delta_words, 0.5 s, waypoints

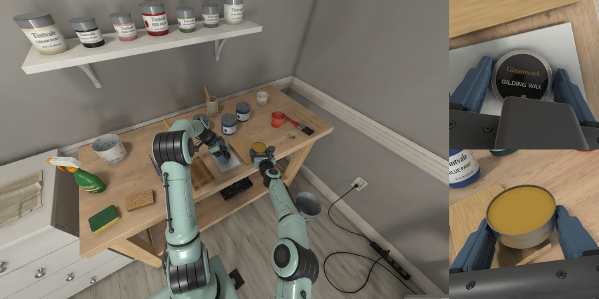R 178 667 569, -6 34 94, 100 0 6, 71. L 2 676 556, 50 87 3, 6 0 -100, 77. Camera 706, 0 75 66, 100 0 0

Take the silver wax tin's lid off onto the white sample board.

R left 1 up 1 tipaway 0 close 10 L up 12 tipaway 0 open 17
